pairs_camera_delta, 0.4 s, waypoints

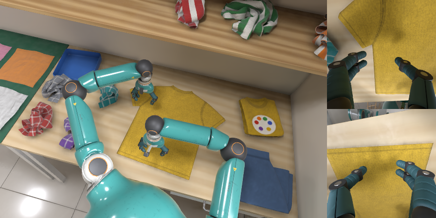R -47 188 1032, -6 55 83, -94 -31 14, 66, tips 0 -42 146, 12 41 146, -12 41 146. L -96 -47 1161, -6 54 84, 92 35 -15, 64, tips 0 40 145, 12 -42 147, -12 -42 147. Base. Camera 1842, 6 -53 -84

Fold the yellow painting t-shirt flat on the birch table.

R: position x=-63 y=-4 z=+21 rotation rx=+0.2 ry=-0.6 rz=-0.2 grip=-17 thumb thumb_x=+0 thumb_y=+9 thumb_z=+0 index index_x=+0 index_y=-9 index_z=+0 middle middle_x=+0 middle_y=-9 middle_z=+0 | L: position x=-31 y=-28 z=+44 rotation rx=+0.4 ry=-0.7 rz=-1.0 grip=-14 thumb thumb_x=+0 thumb_y=-7 thumb_z=+0 index index_x=+0 index_y=+8 index_z=+0 middle middle_x=+0 middle_y=+8 middle_z=+0
